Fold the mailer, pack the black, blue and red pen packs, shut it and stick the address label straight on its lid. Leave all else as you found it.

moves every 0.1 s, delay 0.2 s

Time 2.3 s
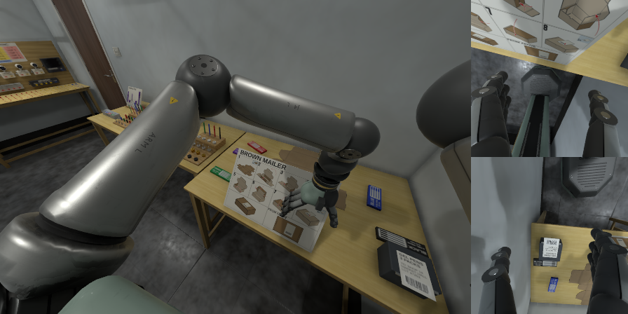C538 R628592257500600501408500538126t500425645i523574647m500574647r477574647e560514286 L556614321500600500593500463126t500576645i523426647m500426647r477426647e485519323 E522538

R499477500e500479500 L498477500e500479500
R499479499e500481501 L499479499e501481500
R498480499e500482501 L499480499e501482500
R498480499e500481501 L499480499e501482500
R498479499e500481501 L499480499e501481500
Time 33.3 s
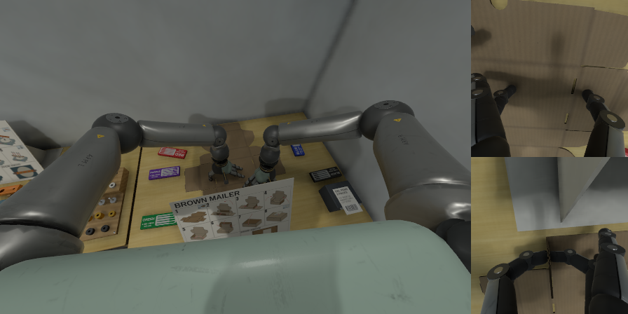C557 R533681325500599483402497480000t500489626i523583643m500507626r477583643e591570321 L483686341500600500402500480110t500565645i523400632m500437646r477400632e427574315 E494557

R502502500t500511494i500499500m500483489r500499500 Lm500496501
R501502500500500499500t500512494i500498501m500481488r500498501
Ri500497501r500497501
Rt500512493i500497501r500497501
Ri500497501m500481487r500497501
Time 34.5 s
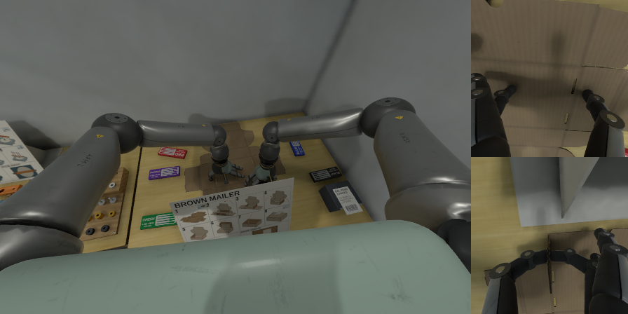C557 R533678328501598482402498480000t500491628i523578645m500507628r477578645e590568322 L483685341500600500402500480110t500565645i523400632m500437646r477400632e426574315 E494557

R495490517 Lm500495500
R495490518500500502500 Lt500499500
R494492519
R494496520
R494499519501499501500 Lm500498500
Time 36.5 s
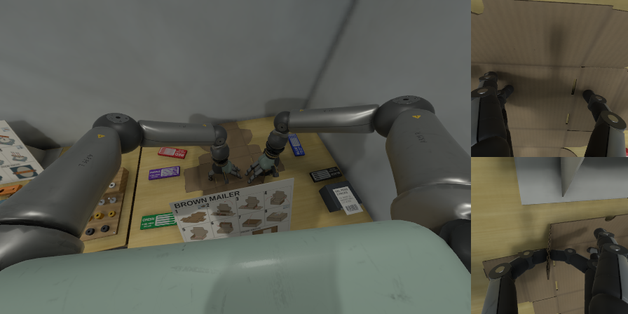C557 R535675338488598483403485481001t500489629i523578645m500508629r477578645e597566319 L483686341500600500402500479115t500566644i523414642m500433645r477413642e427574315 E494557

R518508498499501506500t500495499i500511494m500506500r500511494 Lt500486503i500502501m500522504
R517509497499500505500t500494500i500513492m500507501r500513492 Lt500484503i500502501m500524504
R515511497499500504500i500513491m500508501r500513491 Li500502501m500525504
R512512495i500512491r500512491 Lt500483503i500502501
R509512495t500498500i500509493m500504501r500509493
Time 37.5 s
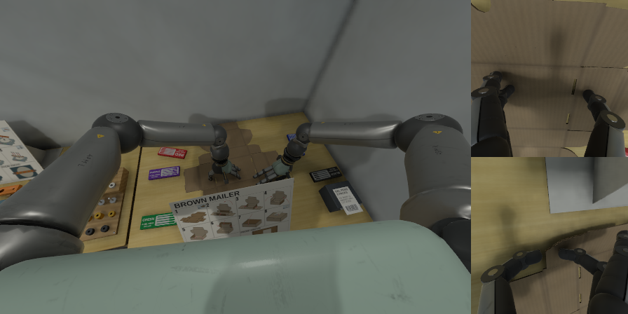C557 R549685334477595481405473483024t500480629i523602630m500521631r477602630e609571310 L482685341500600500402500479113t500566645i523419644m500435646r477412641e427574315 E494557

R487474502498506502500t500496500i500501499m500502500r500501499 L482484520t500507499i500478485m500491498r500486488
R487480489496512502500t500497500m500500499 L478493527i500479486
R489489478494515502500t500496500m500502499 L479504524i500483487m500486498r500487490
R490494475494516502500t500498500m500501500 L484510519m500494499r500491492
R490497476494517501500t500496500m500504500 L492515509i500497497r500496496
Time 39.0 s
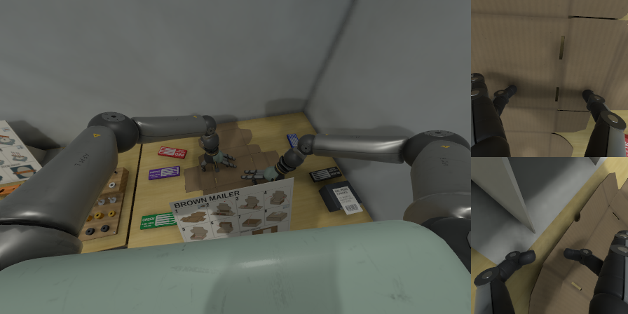C557 R529681323451585480423469555042t500470629i523601631m500529631r477601631e614577303 L472685355501600500402500479109t500565645i523400631m500438646r477397629e425573315 E494557

hold
hold
hold
R499500501 Lm500496500
hold
hold
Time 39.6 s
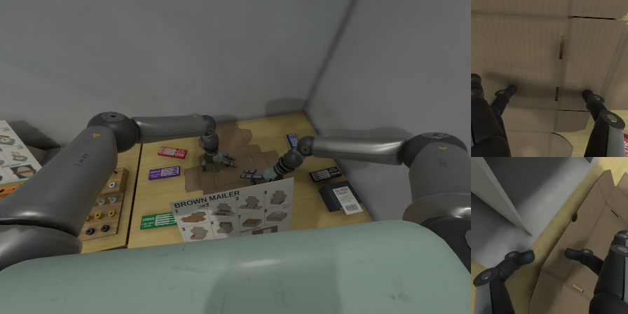C557 R529681323450585480425469558043t500469629i523601631m500530631r477601631e614578303 L472685355501600500402501479108t500565645i523398629m500438647r477397629e425573315 E494557

Lm500495500
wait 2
R493512504497501495500
R486522508494501492500 Lm500495499
R482516511496500494500
R482503513500498498500 Lm500494499
R487492511505494503500
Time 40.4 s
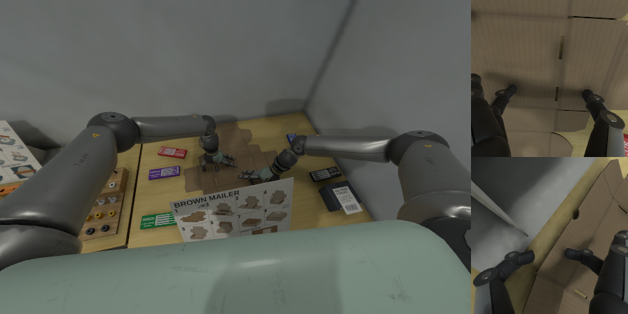C557 R526686325455586477423476560043t500469629i523601631m500530631r477601631e607581308 L472685355501600500402501479109t500564645i523398629m500438647r477397629e424573315 E494557

R491486508509490507500
R493484506511488508500 Lt500501500
R493484506510487507500
R492484507509485506500
R492485507509485506500
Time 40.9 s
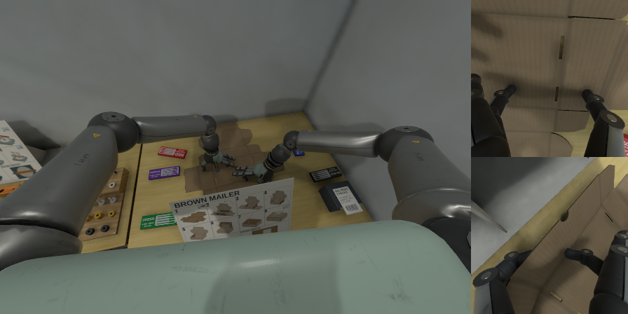C557 R520683330453586480418466546044t500468629i523601631m500530630r477601631e605580310 L472685355500600500402500478110t500564645i523398629m500437647r477397629e425573315 E494557

R492486508510486507500
R492486510510486507500e500490503
R492488512510487508500t500502499e499491504
R491490514511488509500t500503499
R492492515511488509500t500504499
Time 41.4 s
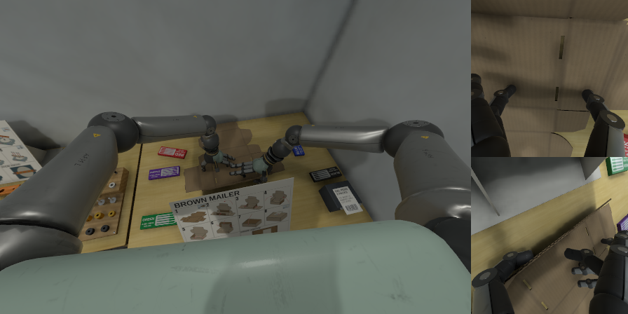C557 R516675334448583482415450516046t500466630i523601631m500530630r477601631e605576311 L472685355500600500402500478110t500564645i523398629m500437647r477397629e425573315 E494557

R491494517510488509500
R490500520508489508500t500504499 Lm500496500
R490506523507492505500t500504499 Lt500501500
R491510523505495503500 Lm500500501
R493513519503498502500 Lm500501501
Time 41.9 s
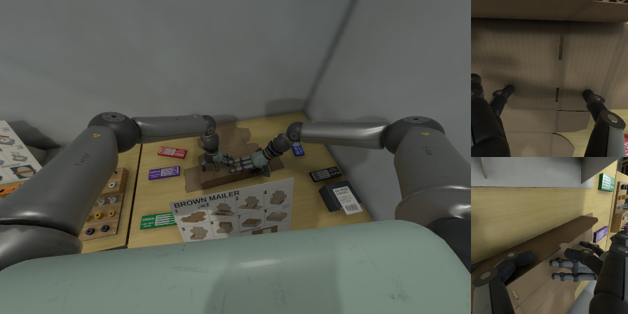C557 R512672341439578483423437488044t500468628i523601631m500530630r477601631e604574312 L471685356500600500403500478114t500565645i523398629m500433646r477397629e425573315 E494557

R499501499500499504500t500500501 L499511497m500503500
R509486478500499505500t500499501 Lm500504501
R520489468499499506500 Lt500498501m500505501
R529498469499500506500t500498501 Lt500497501m500506502
R537506481501503506500t500498501e530499474
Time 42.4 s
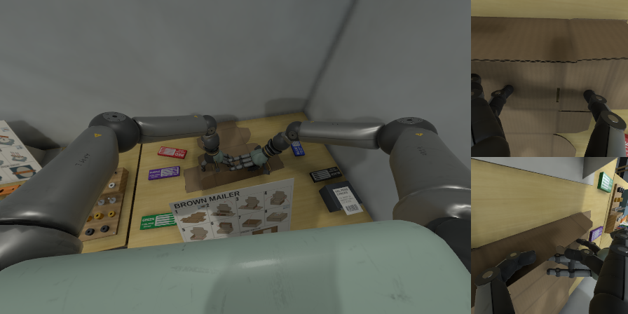C557 R512671343436575484427434482041t500471628i523601631m500530630r477601631e605575311 L472685355500600500402500478116t500567644i523398629m500433645r477397629e426573314 E494557

R540510494503505506500e526497475 Lt500496501m500507502
R542513501504506506500e522501475 Lm500508502
R539512505505506505500t500499500 Lm500509503
R523507503503504503500 Lt500495502m500510503
R507502501 Lt500494502m500511503
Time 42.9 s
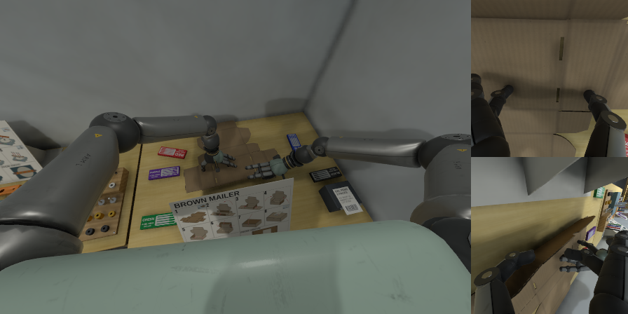C557 R532675335427568491434427484043t500469629i523601631m500530630r477601631e621575297 L472686355500600500402500478116t500567644i523398629m500433645r477397629e425574315 E494557

R499500500
Lt500493502m500512503
hold
Lt500492502m500513503
Lm500514504
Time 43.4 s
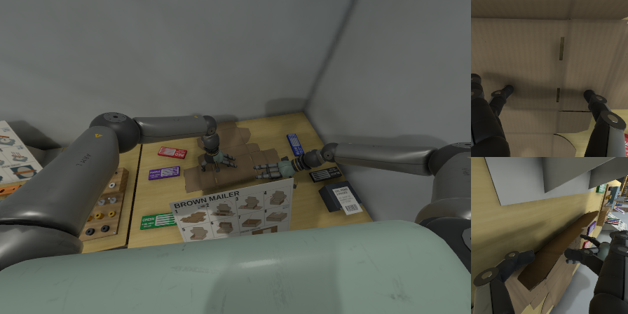C557 R538676336425566496435425484043t500469629i523601631m500530630r477601631e624575293 L472686355500600500402500478116t500567644i523398629m500433645r477397629e425574315 E494557

Lt500491502m500515504
R498499499 Lm500516504
Lt500490503
R499500500 Lm500517504
Lm500518504
R498498508500499500500 Lt500489502m500519504
R496495521500498500500
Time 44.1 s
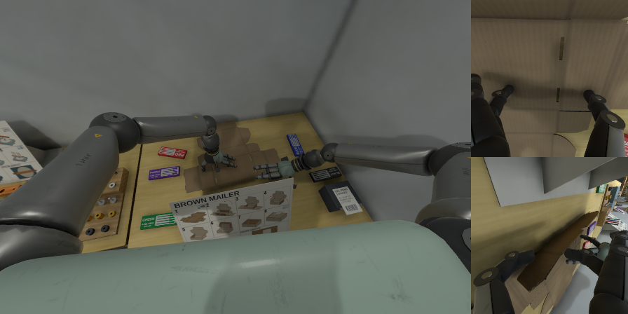C557 R538676336425566496435425484043t500469629i523601631m500530630r477601631e624575293 L472686355500600500402500478116t500567645i523398629m500433646r477397629e425574315 E494557

R491492529500497499500 Lt500488502m500520503
R484489527 Lm500521503
R476489520 Lt500487502m500522503
R470490512500500501500
R468493503500500502500 Lt500486502m500523503
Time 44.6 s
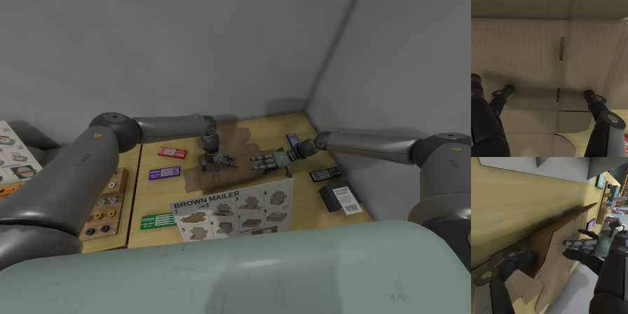C557 R533673347425566493436426482044t500468629i523601631m500530630r477601631e618575300 L472686355500600500402500478116t500567644i523398629m500433646r477397629e425573314 E494557

R470497495499500504500 Lt500485502
R473500488498500506500 Lm500524503
R478503485498501507500e497510498 Lt500485502
R492496489499500503500 Lt500485502m500524503
R511481500501500497500 Lt500484503
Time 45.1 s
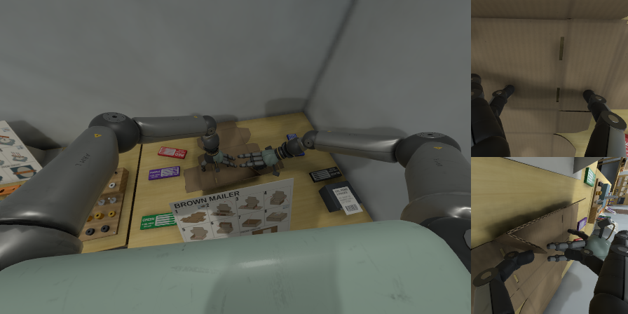C557 R518671346421561492441421484044t500468629i523601631m500530630r477601631e613579303 L472686355500600500402500478113t500566644i523398629m500435646r477397629e425573315 E494557

R522468505502500494500 Lm500524504
R522462497502500495500 Lm500524504
R515472502501499493500 Lm500525504
R510492521500498487500
R506507537500497483500 Lm500524503
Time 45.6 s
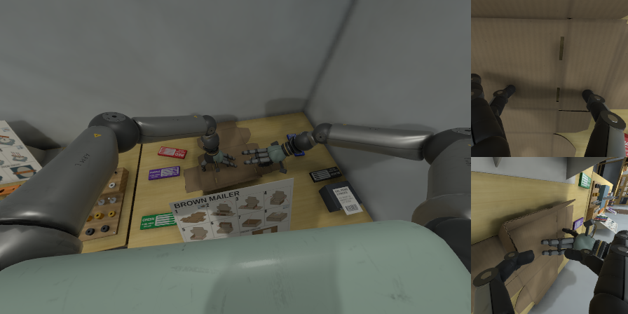C557 R525658344424565494437425482044t500468629i523601631m500530630r477601631e620571300 L472685355500600500402500478110t500564645i523398629m500436646r477397629e425573315 E494557

R505512543501496481500
R506513543501496481500e455487538
R506513542501497481500 Lt500487502
R505517542501498481500
R503523543502498483500 Lt500488502m500523503
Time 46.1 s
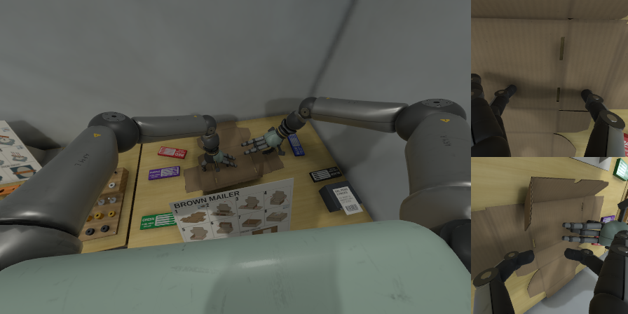C557 R530662364449585490418448478044t500468629i523601631m500530630r477601631e606564314 L472685355500600500402500478108t500563645i523398629m500437647r477397629e425573315 E494557

R500529541503499485500
R498534537503500487500
R498535531503500490500e427529506 Lt500489502
R498534524503500493500e430537496 Lm500522502
R497531516502500495500e441542487
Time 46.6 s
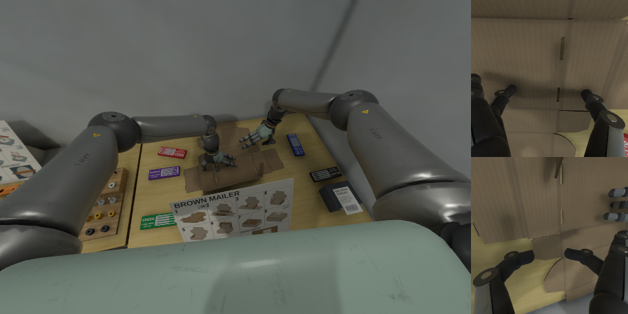C557 R533676386474596492407473475044t500468629i523601631m500530630r477601631e572568327 L472685355500600500402500478108t500563645i523398629m500438647r477397629e425573314 E494557

R497525507e463538484
R498518501501499499500e481528487 Lt500490502
R499510498
hold
Lt500491502m500520503
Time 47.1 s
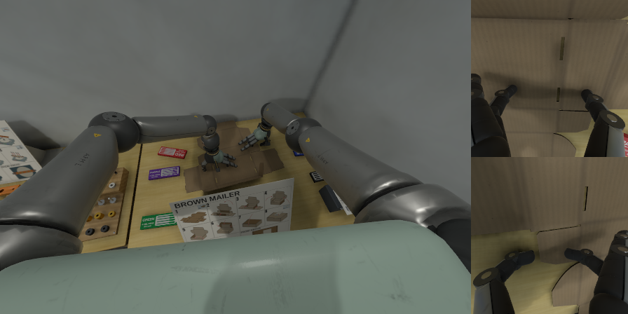C557 R533688393480598494406479474043t500469628i523601631m500530630r477601631e547585322 L472685355500600500402500478107t500563645i523398629m500438647r477397629e426573315 E494557

Lm500519503
R498505495
R494504494t500498502 Lt500492502m500518503
R490503492
R488502490 Lm500517503
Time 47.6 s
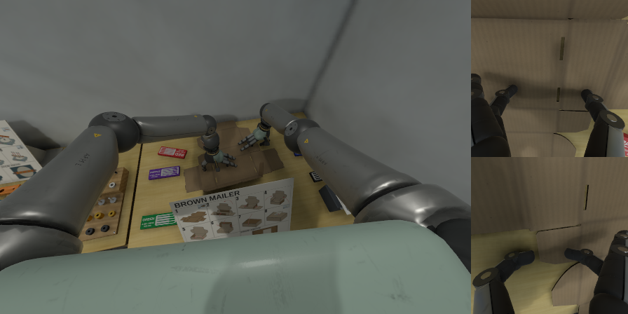C557 R532688394481598495405481474043t500469628i523601631m500530630r477601631e546585322 L472685356501600500402501478106t500563645i523398629m500439647r477397629e425573315 E494557

R491500491499500503500 Lt500492502
R494498492497500507500 Lt500493502
R496495493496499509500t500504500 Lm500516503
R497493494497499510500t500506500 Lm500515502
R496489495497500511500t500507499 Lt500493501
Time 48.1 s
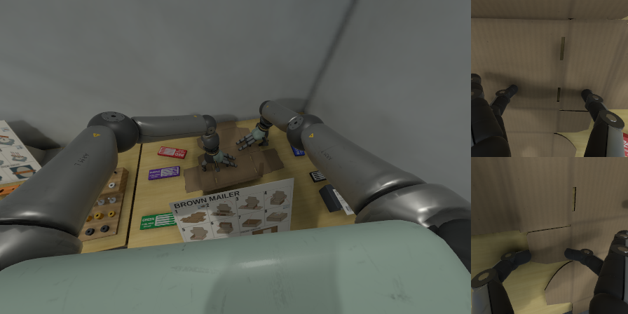C557 R529687392476597494407475474049t500463630i523601631m500530630r477601631e547583323 L472685355501600500402501478106t500564646i523398629m500440647r477397629e425573314 E494557

R494483494496500511500t500509498 Lm500514502
R490478493496500509500e512489504 Lm500513502
R483477492498500506500t500510497e511485505 Lt500493501
R476480490499499502500t500510497 Lm500512502
R471484488500499499500t500510498 Lt500494501m500511502
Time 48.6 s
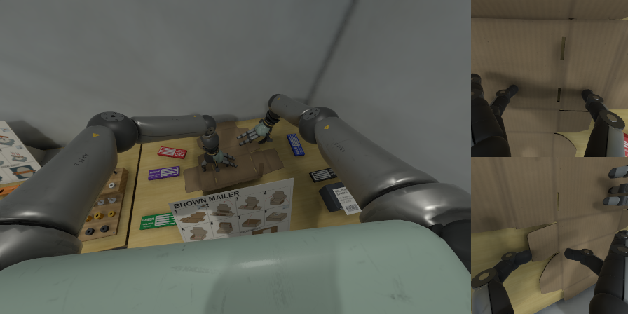C557 R527678391461591490412460476047t500465630i523601631m500530630r477601631e554578325 L472685355501600500402501478106t500564645i523398629m500440647r477397629e424573314 E494557

R469491487500499497500
R470501487 Lm500510503
R470509488500500499500t500499502
R470516488t500496504 Lt500496501
R471517490t500495503 Lm500511502
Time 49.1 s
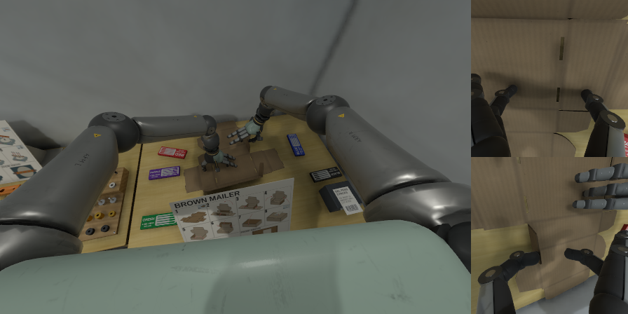C557 R515672388463593490411462475036t500476625i523601631m500530630r477601631e558571328 L472685355501600500402501478106t500563645i523398629m500439647r477397629e425573315 E494557

R476517492t500495502 Lt500497501m500510502
R488509495t500495501
R507491501501500498500t500496501 Lt500497501
R524478505501500496500t500496501 Lt500498501m500509502
R531477502502500493500
